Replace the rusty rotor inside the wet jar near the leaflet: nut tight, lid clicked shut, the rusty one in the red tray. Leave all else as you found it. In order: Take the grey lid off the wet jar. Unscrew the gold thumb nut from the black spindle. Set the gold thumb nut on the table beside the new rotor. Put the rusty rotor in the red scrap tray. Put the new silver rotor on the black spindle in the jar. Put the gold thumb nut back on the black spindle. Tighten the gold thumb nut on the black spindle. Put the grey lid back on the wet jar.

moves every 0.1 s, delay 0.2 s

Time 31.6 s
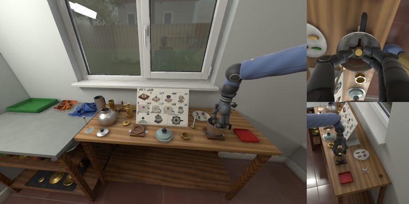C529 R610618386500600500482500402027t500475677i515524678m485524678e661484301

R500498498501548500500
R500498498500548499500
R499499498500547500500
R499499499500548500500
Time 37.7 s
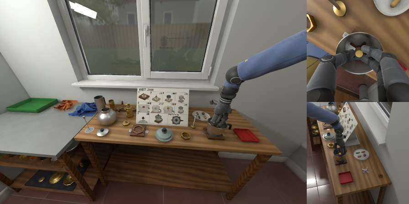C529 R610619385500600500587500549014t500481676i515518677m485519678e639462303

hold
hold
R500498499500501500500t500507498i500495499m500494499e507507501
R500498499500502500500t500501500i500499500m500499500e513511500
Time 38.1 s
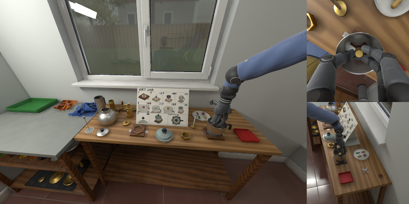C529 R610619385500600500587500549014t500481676i515518677m485519678e640462303

R500498499500505500500t500499500i500501500m500501500e515513500
R500497500500507500500t500497500i500503500m500503500e515514500
R499495500500512500500t500497499i500504499m500504499e519518498
R498493500500518500500e523521497
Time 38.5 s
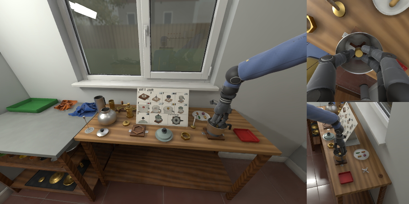C529 R610619385500600500590500543019t500479677i515520678m485521678e645467302

R499495499500530500500i500502500e520520499
R500497500500542499500t500498500m500501500e515517501
R499499500500547499500t500498501i500501501
R498499500500548500500t500498501
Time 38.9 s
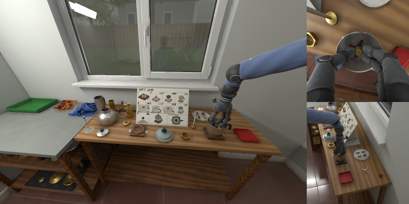C529 R610618386500600500600500501024t500477676i515523677m485524677e653474301

R499498500500548500500m500501501
R500498500500548499500i500501500
R500499500500548499500
R500499499500546499500
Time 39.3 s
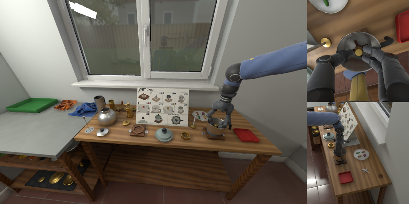C529 R610617386500600500575500434027t500475677i515524678m485525678e657479301

R500499499501545500500e506508501
R500498499501546500500
R500498499500547500500
R500499499500548500500
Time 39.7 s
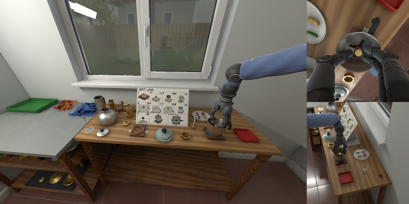C529 R610618386500600500516500401027t500475677i515524678m485525678e660483300

R500499499500548499500
R500498499500548499500
R500498498500547500500
R500499498500548500500
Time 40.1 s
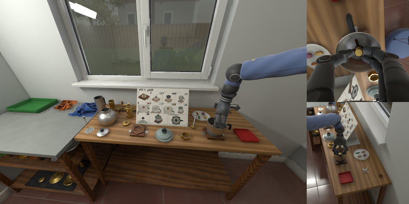C529 R611618386500600500447500415027t500475677i515524678m485525678e663487300

R500498498500548499500
R499498498500548499500
R499499498500548500500
R499499498500548500500
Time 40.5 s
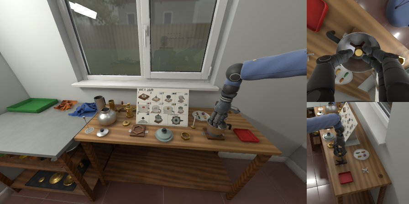C529 R611618386500600500404500472027t500475677i515524678m485525678e666492300

R499498498500548500500
R499498498500548499500
R499498498500548499500e507514501
R498499498500548500500
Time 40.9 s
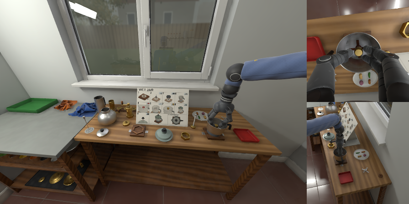C529 R611618385500600500410500543027t500475677i515524678m485525678e668495300

R498499498501548500500
R499498498500548500500
R498498499500547500500
R498498499500544499500
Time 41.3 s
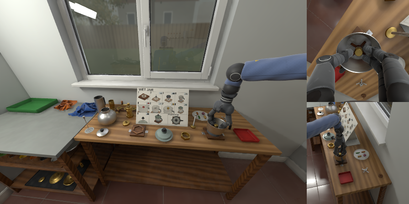C529 R610618385500600500461500592027t500475677i515524678m485525678e671500300

R498499499500536499500e496493501
R498498499501525500500e495491500
R499497499501512500500
hold
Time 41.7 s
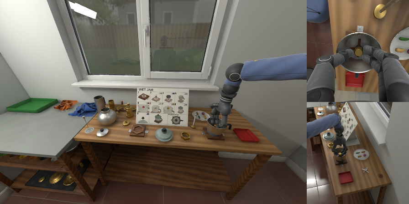C529 R610618385500600500514500599027t500475677i515524678m485525678e669498300

R500500499500500500500
R499499499
R499499499t500505500i500495500m500495500
R499501498500499500500
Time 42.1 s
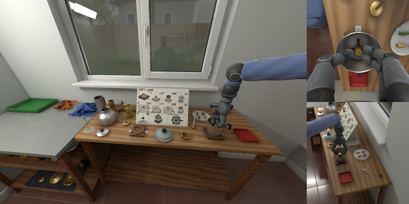C529 R610618385500600500517500599027t500475677i515524678m485525678e669498300

R499503498500497500500t500505500m500495500
R500502498500495500500t500505500i500495500m500495500
R500500498500493500500t500502499i500499499m500498499
R499500498500489500500t500507497i500495498m500495498
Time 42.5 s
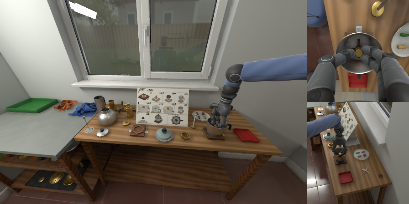C529 R610619385500600500513500599018t500480677i515520678m485520679e670498300

R500500499500481500500t500512495i500491496m500491496e496494501
R500499499500468500500t500513494i500489496m500489496
R500498499500457500500t500513495i500489497e493488500
R501498500500452500500
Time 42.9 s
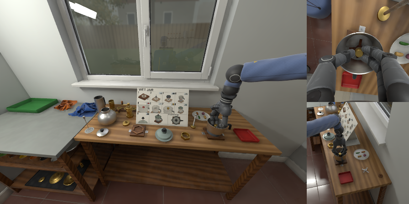C529 R610619385500600500482500598015t500481676i515519677m485519677e668495300

R501498500500452500500
R500499500500452500500
R500499501500452500500
R500499501500453500500
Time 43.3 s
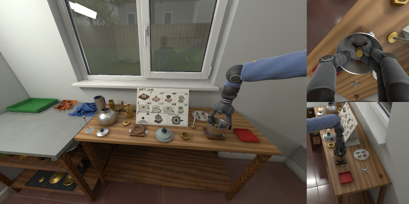C529 R611619385500600500428500569015t500481676i515519678m485519677e666491300

R500499501500452500500
R499499501500451500500
R499499501500451500500
R499498500500453500500
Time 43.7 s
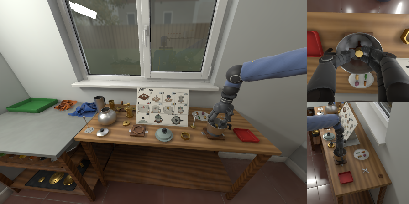C529 R611619386500600500400500494015t500481676i515518678m485519677e662485301

R498499500500452500500
R498499500500451500500
R498499500500452500500
R498499500500453500500
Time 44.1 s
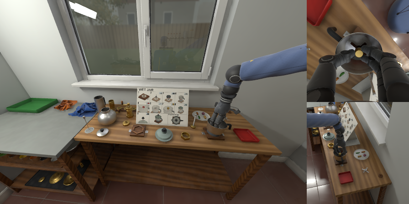C529 R611619386500600500429500429015t500481676i515518678m485519677e657479301

R497499499500451500500
R497499499500450500500
R497499499500450500500
R497499498500450501500
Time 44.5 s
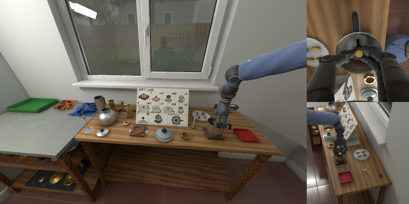C529 R610619387500600500494500400015t500481676i515518678m485519677e652474302

R498499498500449501500
R498499498500449500500
R498499497500450500500
R498499497500450501500
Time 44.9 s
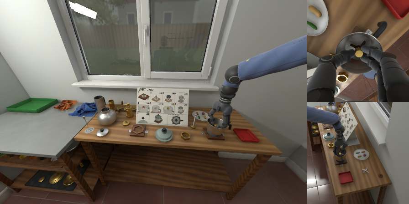C529 R610619386500600500564500423015t500481676i515518678m485519677e646468303

R499499497500450501500e485489503
R499498497500449500500
R499499497500449500500
R499499497500452500500
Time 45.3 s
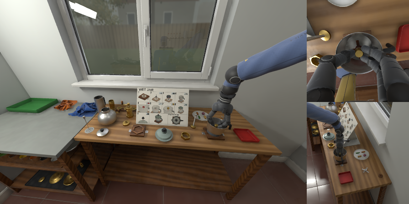C529 R609619386500600500599500489015t500481676i515518678m485519677e638462304

R500498497500462501500e507505500
R500499498500472501500e522517498
R500499498500486500500
R499499498500495500500e507507502
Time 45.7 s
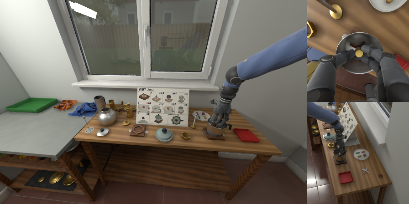C529 R610619385500600500589500546015t500481676i515518678m485519678e639462303

R499499499e505505503
Re503504502
hold
hold
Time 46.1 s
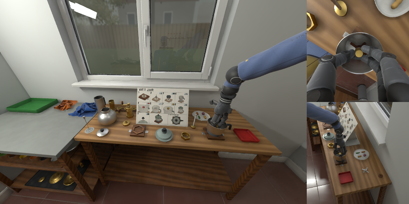C529 R610619385500600500587500550015t500481676i515518678m485519677e641463303

R499499499500502500500t500509497i500493497m500493498e507507502
R499498499500503500500t500503499i500498499m500498499e513512501
R500498499500504500500t500499500i500501500m500501500e515513500
R500497499500507500500t500498500i500502500m500502500e513513500
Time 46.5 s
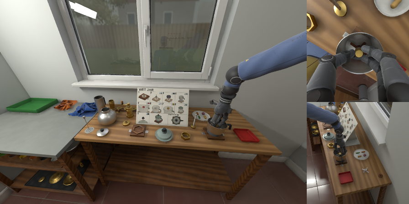C529 R610619385500600500588500548015t500481676i515519678m485519678e643465302

R500495499500512499500t500497500i500503500m500503500
R499495500500518499500t500497500i500503500m500503500
R498495500500531500500
R499497500500542500500
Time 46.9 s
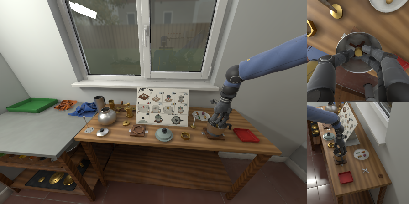C529 R610618385500600500595500531022t500477676i515522678m485522678e646468302

R500499500500547500500t500499500i500501500m500501500
R500499500500548499500t500499500i500501500
R499498500501548499500t500499500m500501500
R499498500501549499500t500499500
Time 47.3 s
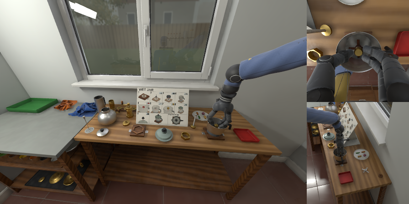C529 R610618386500600500594500466025t500476676i515523678m485523678e651473301

R500499500500548500500
R500499500500547500500
R500499499500548500500
R500499499500547499500
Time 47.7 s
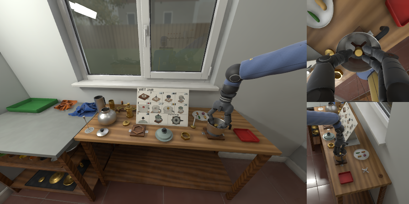C529 R610618386500600500547500412027t500475677i515524678m485524678e656478301

R500498499500546499500
R499498499500545500500e506508501
R500499498500546500500
R500498498500547499500
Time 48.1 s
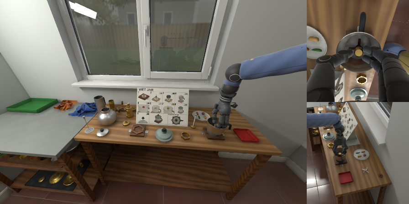C529 R610618386500600500488500401027t500475677i515524678m485524678e659482301

R500498499500547499500
R500499499500547500500
R500499498501548500500
R500498497500548499500
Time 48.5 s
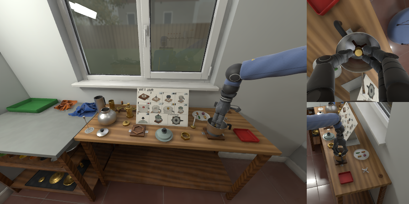C529 R611618386500600500420500440027t500475677i515524678m485524678e663487300

R499498497500549499500
R498498499500547500500
R499499498500548500500
R500499498500548500500
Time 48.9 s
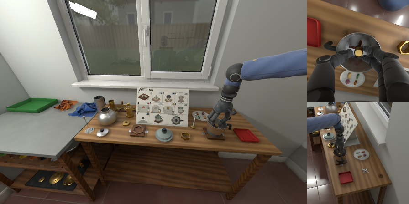C529 R611618386500600500400500507027t500475677i515524678m485524678e666491300

R499499498500548500500
R498498498500548499500
R498498498500548499500
R498498498500548500500
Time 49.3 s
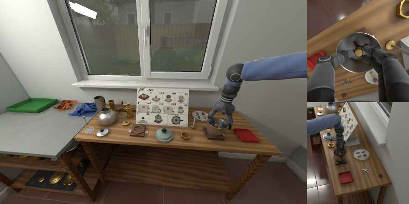C529 R611618385500600500431500572027t500475677i515524678m485524678e668495300

R499499498500549500500e508515500
R498499499501545500500
R498499499500536499500
R498498499500524499500
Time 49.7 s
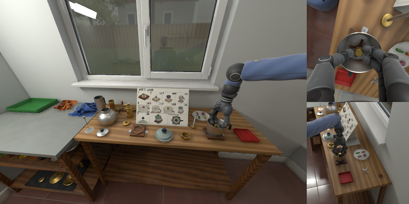C529 R610618385500600500494500600027t500475677i515524678m485524678e671499300

R499498499500512500500
R500498499
hold
hold
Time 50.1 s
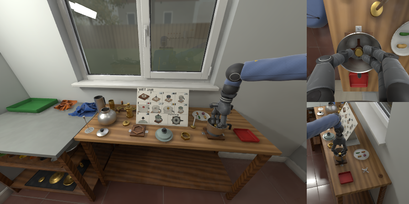C529 R610618385500600500517500599027t500475677i515524678m485524678e671500300

R498500499500499500500t500505500i500496500m500496500
R499502499500498500500
R500502498501496500500t500505500i500496500m500496500
R500500498501493500500t500502500i500496500m500496500
